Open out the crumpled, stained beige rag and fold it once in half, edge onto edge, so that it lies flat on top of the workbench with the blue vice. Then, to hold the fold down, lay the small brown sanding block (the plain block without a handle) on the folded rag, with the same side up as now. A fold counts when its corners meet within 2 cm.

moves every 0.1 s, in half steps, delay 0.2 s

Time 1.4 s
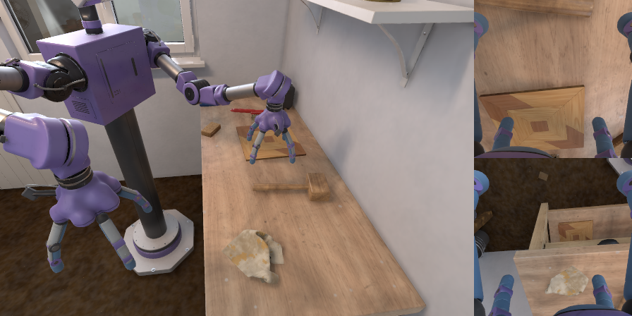C538 R425629336500600500567500574195t500390679i609500679m500609679r391500679 L537650454500600500433500426195t500610679i610500679m500390679r390500679

hold
Ri503500499r497500499
Ri513500494r487500494
Ri523500489r477500489
Ri526500486r474500486
Ri522500486r478500486
Ri516500488r484500488
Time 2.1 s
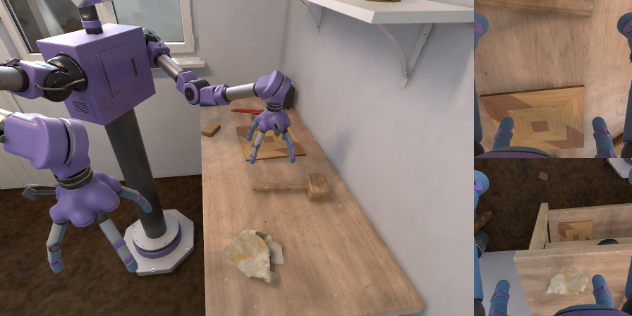C538 R425629336500600500567500574195t500390679i630500670m500609679r370500670 L537650454500600500433500426195t500610679i610500679m500390679r390500679

hold
hold
R504500499502498498500t500501500m500499500 L503502506
R523500503504494487500t500512500m500488500 L517512532494500501500
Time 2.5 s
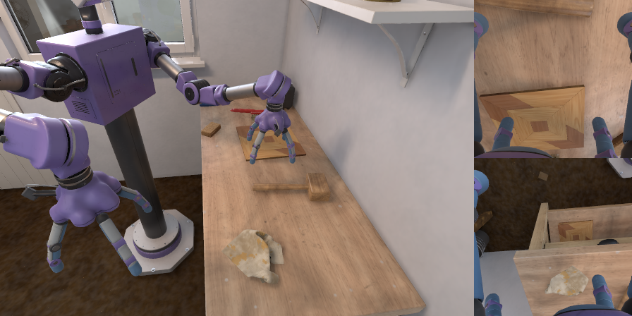C538 R425629336500600500567500574195t500390679i645500658m500609679r355500658 L537650454500600500433500426195t500610679i610500679m500390679r390500679

R545498505506490475500 L533522562490500501500
R557494506507486467500t500511500m500489500 L538524577488502500500
R557492504509486464500t500507499m500490499 L534524580488502500500
R557490504507488465500t500505500m500489500 L530522579488502498500
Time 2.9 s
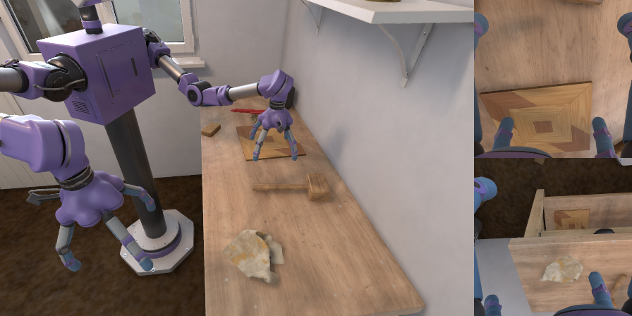C538 R434628337515599505561487578175t500402679i645500658m500597679r355500658 L543653464500600494432496427195t500610679i610500679m500390679r390500679

R559484503505490465500t500505500m500489500 L528520581490504497500
R559480501505490465500t500506500m500488500 L524516581491506495500
R556476498505490463500t500508500m500489500 L520514580491506495500
R554472498503492463500t500508500m500489500 L516514581493506495500
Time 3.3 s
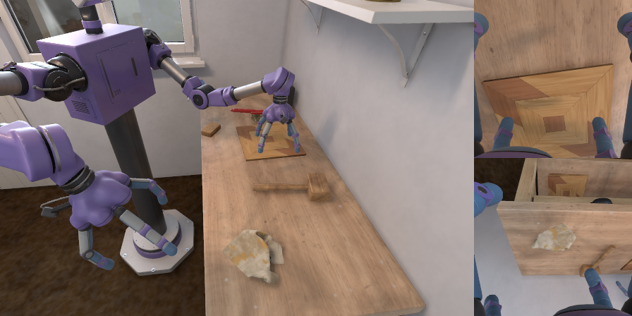C538 R447625338539591511548469582156t500409679i645500658m500585679r355500658 L549657481502599486430491429195t500610679i610500679m500390679r390500679

R554468498503494463500t500508500m500488500 L512512581493506493500
R554466494503496463500t500508500m500488500 L508508580495508493500
R551464492501498464500t500508500m500488500 L503504578497508492500
R547460489501500464500t500508500m500488500 L499502575497510492500
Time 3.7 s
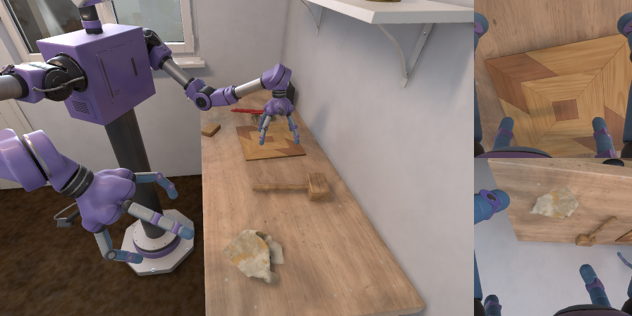C538 R459618337561578516534457584132t500419679i645500658m500571679r355500658 L551660498506598480426491434195t500610679i610500679m500390679r390500679

R545456487501500464500t500508500m500488500 L497502573497512490500
R544456483499502466500t500510500m500488500 L492498570499512490500
R542456482499504466500t500511500m500495500 L488496567501512492500
R536454481499504466500t500512500m500495500 L485494565501514492500
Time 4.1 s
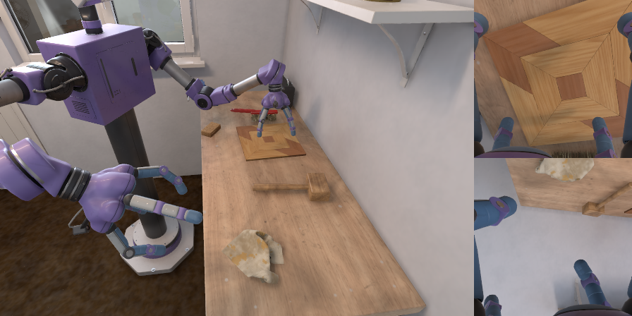C538 R469608335579560516522450584108t500430679i645500658m500557679r354500658 L551660514512597478420496440195t500610679i610500679m500390679r390500679

R533452477499506466500t500512500 L483494561501516492500
R530452471499508466500t500501500 L478492558503518492500
R525452466497510466500t500506498i498500502m500488497r502500502 L474490554505518491500
R523450464497512466500t500505500i500500499m500500499r500500499 L470490547505518491500
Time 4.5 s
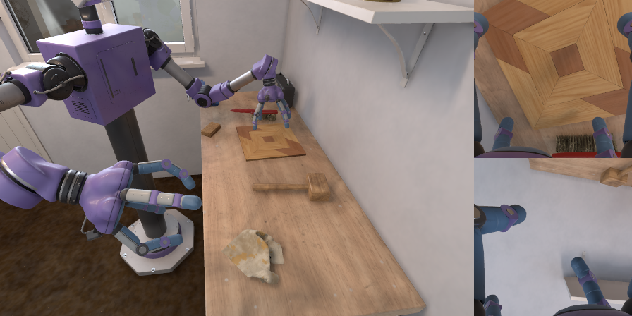C538 R476597330591539512512446583090t500443679i645500658m500552679r354500658 L547658527516596477414502450195t500610679i610500679m500390679r390500679

R522450469499514468500t500510498i498500502m500490497r502500502 L470490545505520493500
R517450465499516468500t500500501i501500499m500506501r499500499 L466490541505520493500
R514450458499518466500t500500501i504500496r496500496 L461488538505522493500
R507452452499520468500i503500497r497500497 L457488535507524495500
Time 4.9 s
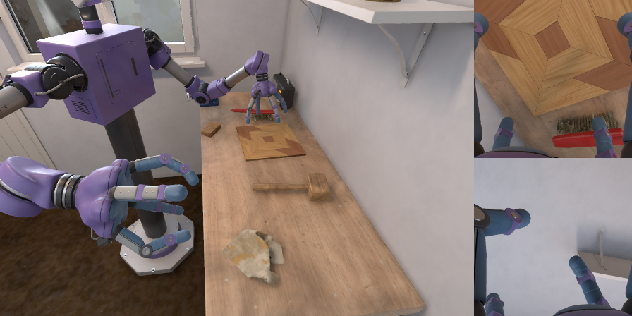C538 R481585322599517503507445583077t500449678i643500661m500546677r357500661 L540655537519596478408510463195t500610679i610500679m500390679r390500679

R505456449502522469500t500501500i503500497m500503501r497500497 L456488533507526495500
R500462443502524471500 L451488527508526497500
R496464444502524471500i504500496r496500496 L447490524510526497500
R492472443502526475500 L444492520510528497500
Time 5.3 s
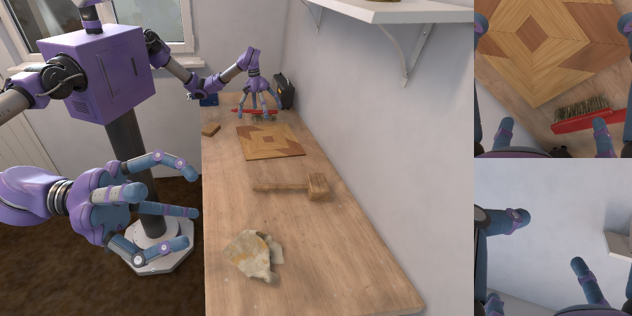C538 R482575310599495487508443582085t500448679i643500660m500552679r357500660 L530653544520596480403517482195t500610679i610500679m500390679r390500679

R490476443503526477500i504500496r496500496 L440492519510530499500
R486482445505528479500i503500497r497500497 L436492518510530501500
R486490443507528481500 L435494514510532501500
R482496446508528485500 L431496512510532503500
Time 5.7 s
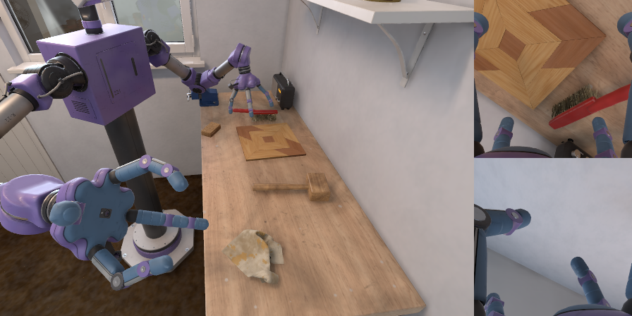C538 R479569297593479469513440579085t500448679i643500660m500552679r357500660 L517651548519597483402520504195t500610679i610500679m500390679r390500679

R482504446508528487500i503500497 L429498510513532504500
R504498512498496502500r497500497 L502502502500500500500
hold
Ri503500497 L496498499
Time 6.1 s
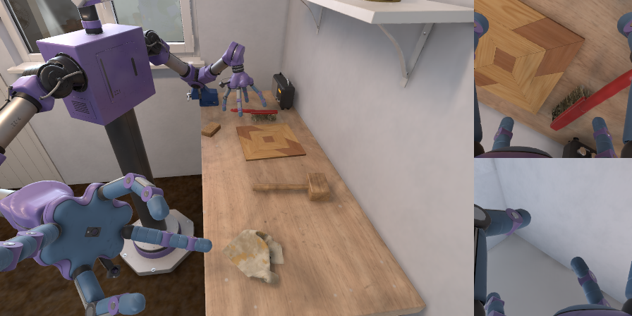C538 R477568290587475457518436575085t500448679i642500662m500552679r358500661 L512651548517597484403520514195t500610679i610500679m500390679r390500679

R502502500r497500497
hold
R500498500500500498500i503500497r497500497
R491498483503508495500i503500497r497500497
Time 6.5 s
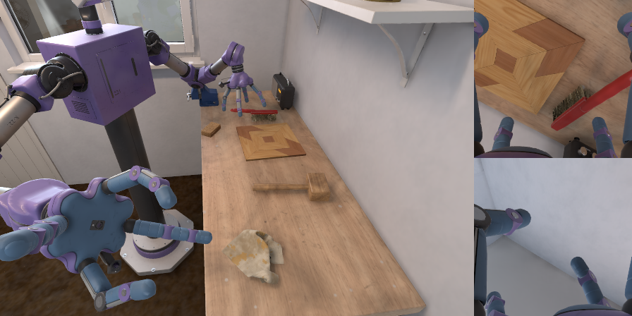C538 R477568292589476461517437576085t500448679i640500663m500552679r360500662 L511650548518597484403520515195t500610679i610500679m500390679r390500679

R485500464507518491500i503500497r497500497
R481504456509524491500i503500497r494500494
R481508454511526490500
R481514456511524492500
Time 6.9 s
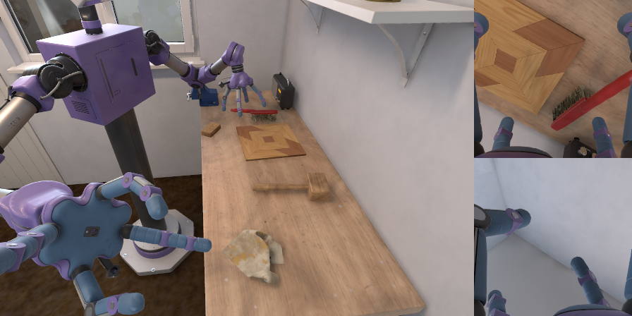C538 R475568285583473450521433571085t500448679i638500665m500552679r361500664 L511650548518597484403520515195t500610679i610500679m500390679r390500679

R482518458511524494500
R480524460514524496500i506500495
R480530462514524496500
R483534466514524498500
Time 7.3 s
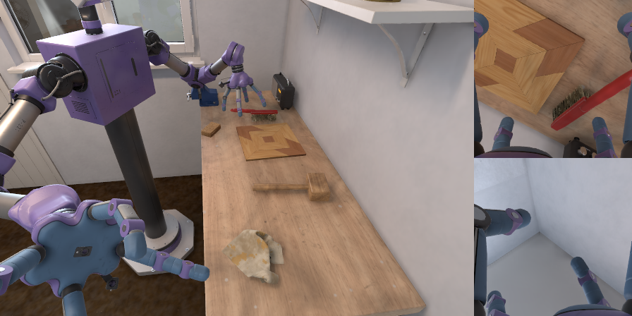C538 R470572275571475435530426560085t500448679i637500665m500552679r360500663 L511650548518597484403520515195t500610679i610500679m500390679r390500679

R485538470516522500500i505500496
R486542474518520501500i505500496
R489546477517520504500i505500496
R491550483517518506500i505500496
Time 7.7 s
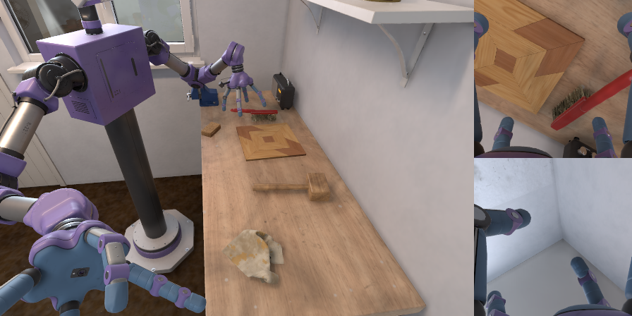C538 R466581267560483422538420546085t500448679i641500662m500552679r360500663 L511650548518597484403520515195t500610679i610500679m500390679r390500679

R492552487519518507500
R495556491521516507500 L500502500
R497556496521514507500
R500558500520514509500i502500498
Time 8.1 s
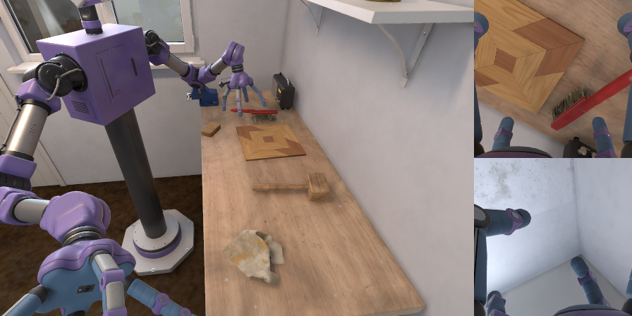C538 R464593264550497413546416529085t500448679i644500659m500552679r360500663 L511650548518597484403520515195t500610679i610500679m500390679r390500679

R503560506520512513500
R505560509522510513500
R506560513522508513500
R509560519522506515500i503500497
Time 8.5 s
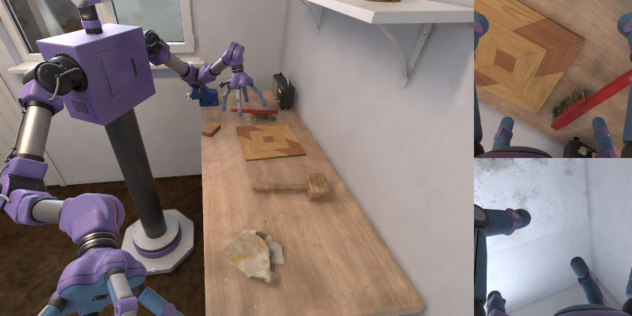C538 R464607264542514410555417513085t500448679i644500660m500552679r360500663 L511650548518597484403520515195t500610679i610500679m500390679r390500679

R512560525522504515500
R515560530522504515500
R515558534523502517500
R518556538523498517500
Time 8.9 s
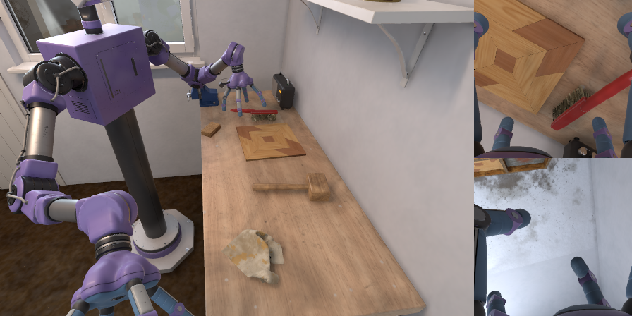C538 R466621269536533413564423498085t500448679i644500660m500552679r360500663 L511650548518597484403520515195t500610679i610500679m500390679r390500679

R518554542523496517500 L500500500
R521552545523496519500
R523550549521494519500
R524548553521492519500
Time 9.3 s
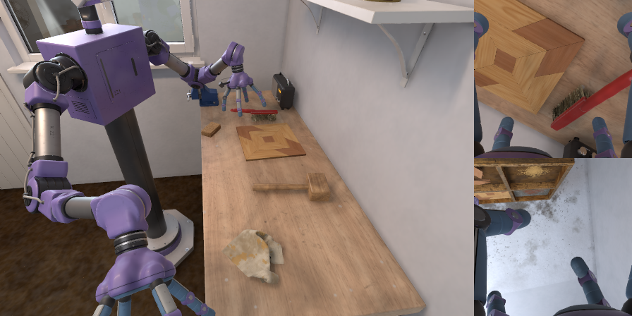C538 R470633278533551420573433487085t500448679i644500660m500552679r360500663 L511650548518597484403520515195t500610679i610500679m500390679r390500679

R522544555521490519500
R525542557521488519500
R527538561521486519500
R525536563521484519500
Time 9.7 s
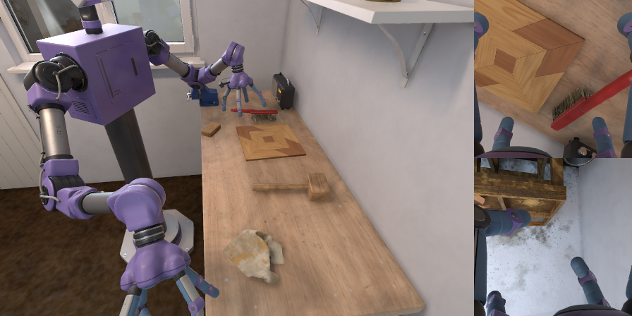C538 R475643290530566432583446484085t500448679i644500660m500552679r360500663 L511650548518597484403520515195t500610679i610500679m500390679r390500679

R526532565519482519500
R526528567519482517500
R526524569517480518500
R524520569517478518500
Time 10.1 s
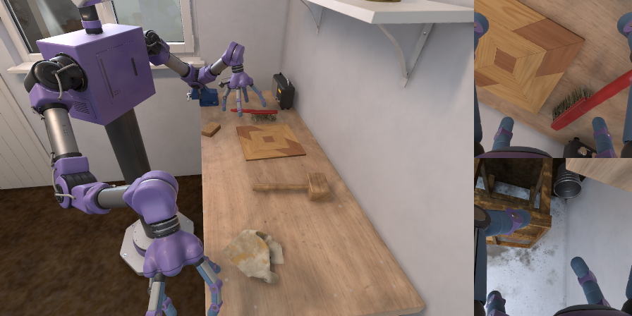C538 R480651305528579445591460489085t500448679i644500660m500552679r360500663 L511650548518597484403520515195t500610679i610500679m500390679r390500679

R527518571517476518500
R525514571517474518500
R524510569515474518500
R524508569513472516500
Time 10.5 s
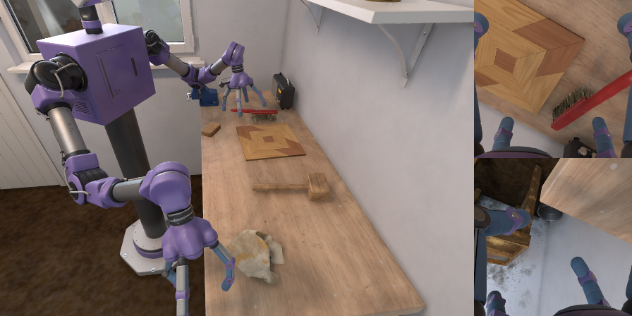C538 R485655321526588460596473502085t500448679i644500660m500552679r360500663 L511650548518597484403520515195t500610679i610500679m500390679r390500679

R525506571513472516500
R522500569512470514500
R522498569510468515500
R520494568510468515500
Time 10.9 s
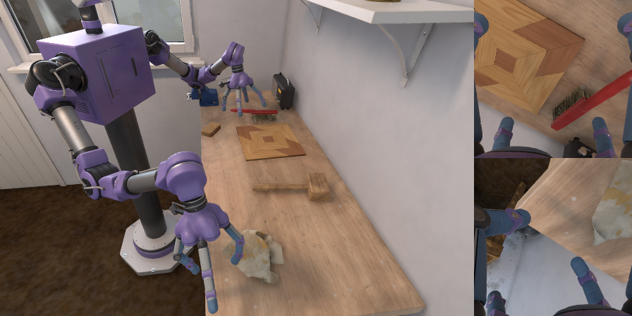C538 R490656336522594473596483521085t500448679i644500660m500552679r360500663 L511650548518597484403520515195t500610679i610500679m500390679r390500679

R522492568510468513500
R522490566508466511500
R521488564506464511500
R519486564506464511500
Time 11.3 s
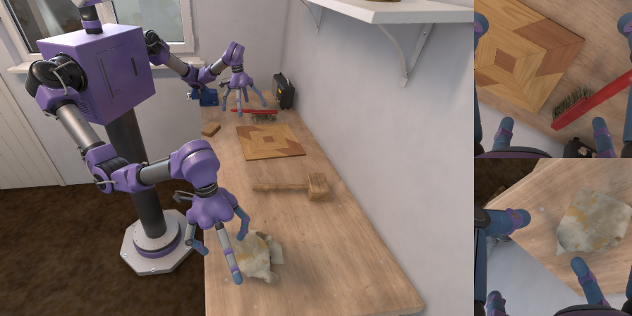C538 R495655351519597483589490544085t500448679i644500660m500552679r360500663 L511650548518597484403520515195t500610679i610500679m500390679r390500679

R519484560505464509500
R518486552503468508500
R516490542503472506500
R513502530503478508500
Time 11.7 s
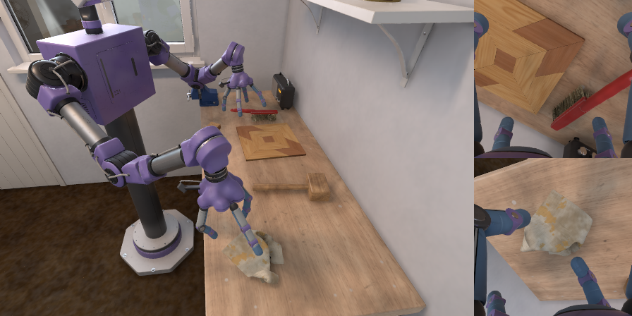C538 R498652364515598491576495565085t500448679i644500660m500552679r360500663 L511650548518597484403520515195t500610679i610500679m500390679r390500679

R509520521505484509500
R506542511506492511500
R505556503506498513500
R504562499508500513500
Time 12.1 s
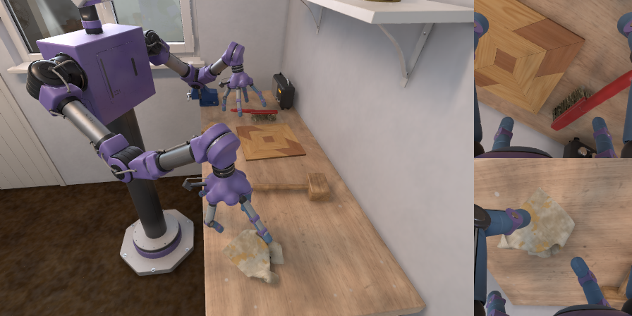C538 R500656369509599496567497574085t500448679i644500660m500552679r360500663 L511650548518597484403520515195t500610679i610500679m500390679r390500679

R502558500508500513500
R500538500
R500514500
hold
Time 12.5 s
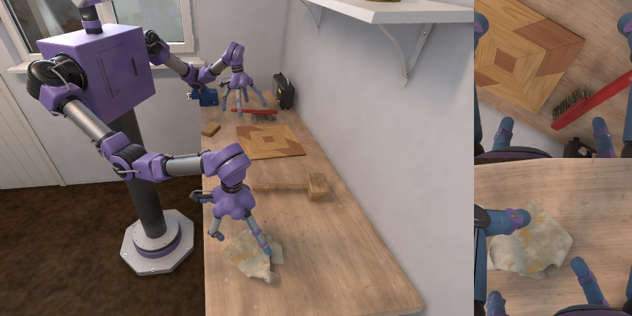C538 R501667369500600501567499574085t500448679i644500660m500552679r360500663 L511650548518597484403520515195t500610679i610500679m500390679r390500679

R500500500
L504498501
L527486504497492496500
L551468505495484493500
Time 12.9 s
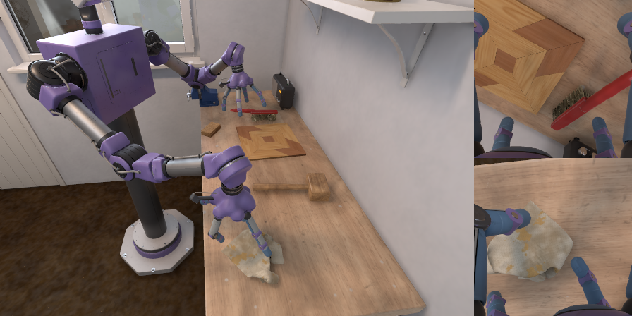C538 R501668369501600500567499574085t500448679i644500660m500552679r360500663 L512650548518597484403520515195t500610679i610500679m500390679r390500679

L563458505495480491500
L563458505495480491500
L560472497493480493500
L555488488491482495500
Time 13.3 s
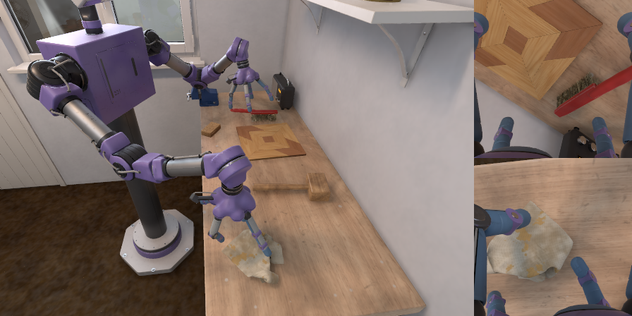C538 R501668369501600500567499574085t500448679i644500660m500552679r360500663 L524642549525595483403526501195t500610679i610500679m500390679r390500679

L552496480492482497500
L549498479492482499500
L547498475492484499500
L545498473492484499500
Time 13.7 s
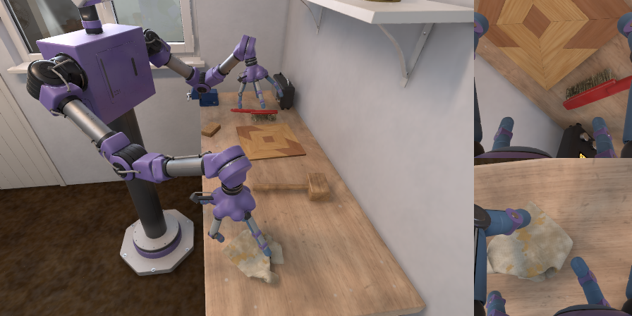C538 R501668369501600500567499574085t500448679i644500660m500552679r360500663 L535641546528594480404526486195t500610679i610500679m500390679r390500679

L542498472492484501500
L538498470494486501500
L523498478496492501500
hold
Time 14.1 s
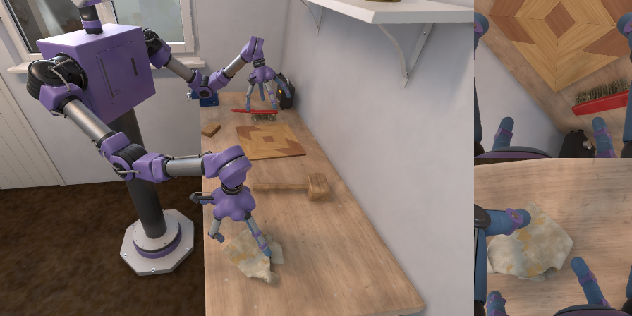C538 R501668369501600500567499574085t500448679i644500660m500552679r360500663 L545640540529593478406524474195t500610679i610500679m500390679r390500679

L500500500
hold
Rt500504500i502500498m500495500
R502506498t500512500m500488500
R504512497m500488500
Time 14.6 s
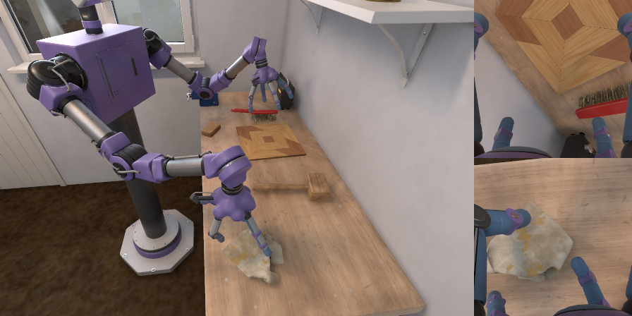C538 R501668369501600500567499574085t500448679i644500660m500552679r360500663 L546640539530593478407523473195t500610679i610500679m500390679r390500679

R504514497t500504500i503500497m500496500
R504514497t500506498i502500498m500490497r495500496
R506516497t500503500i504500497m500496500r494500495
R506516497t500508498i503500498m500489497r496500496
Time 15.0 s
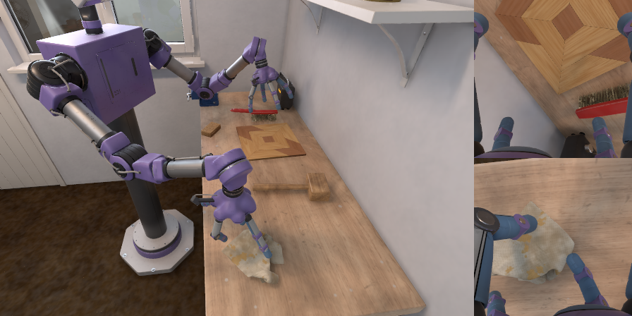C538 R501670368501600500567499574065t500458679i642500661m500542679r360500663 L546640539530593478407523473195t500610679i610500679m500390679r390500679

R504514499t500515494i499500501m500478491r501500501
R504514497t500502500i501500498m500497499r498500498
R504516497t500496502m500507503
R504514497i504500496
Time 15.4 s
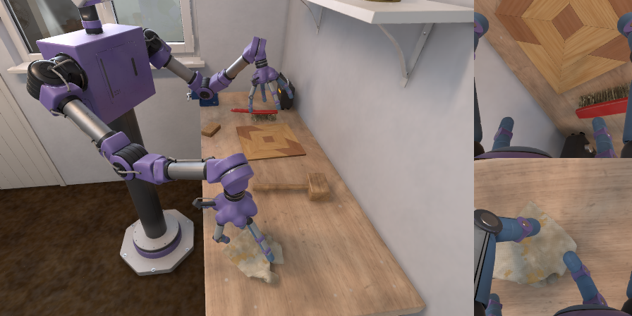C538 R502673368501600500567499574036t500470675i643500660m500526674r357500660 L546640539530593478407524473195t500610679i610500679m500390679r390500679

R504514497r497500497
R504516497500498500500t500498501i505500496
R506514497i505500496
R506514497
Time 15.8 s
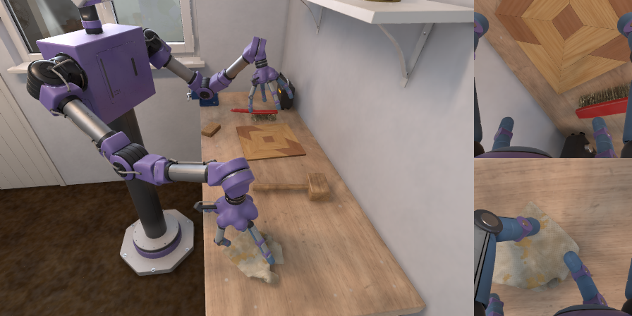C538 R503677367501600500567499574054t500463678i642500661m500537678r356500660 L546640539530593478407524473195t500610679i610500679m500390679r390500679

R504516497
R502518498
R500512500
R500506500
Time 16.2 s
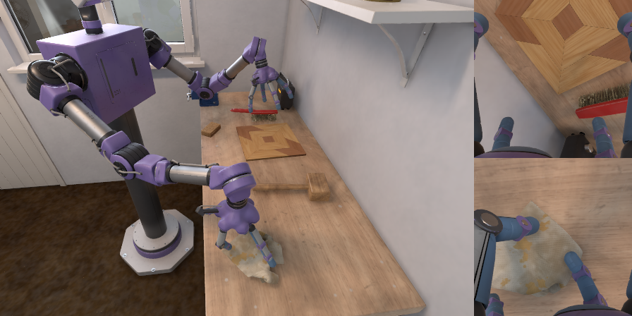C538 R504680367501600500566499575056t500462679i645500659m500537679r356500660 L546640539530593478407523473195t500610679i610500679m500390679r390500679

hold
hold
hold
R500502500
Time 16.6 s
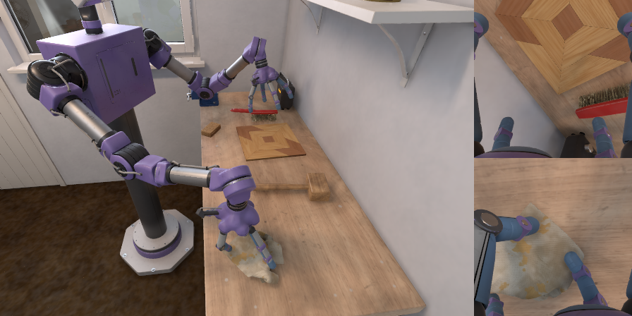C538 R504681367501600500567499575056t500462679i645500659m500537679r356500660 L546640539530593478407523473195t500610679i610500679m500390679r390500679

R500506500
R500510500
R500510500
R500510500
R500500500
